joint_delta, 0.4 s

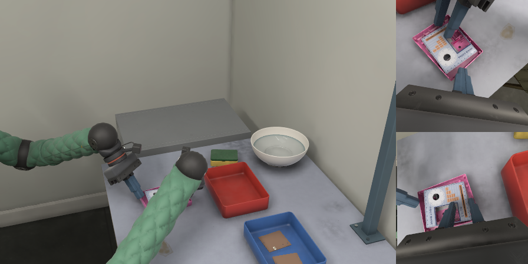R joints 52 19 -45 84 -106 89 -44, 861 18 30, -6 54 -84, 100 3 -5, 31. L joints 36 29 -39 116 -135 86 8, 744 48 35, 39 -41 -83, -72 -69 0, 0. Torso joints 562. Camera 614 -1046 899, 24 82 -51, 96 -29 -1

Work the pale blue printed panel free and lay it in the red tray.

R500499499498499499500469 L500500500499501500500501
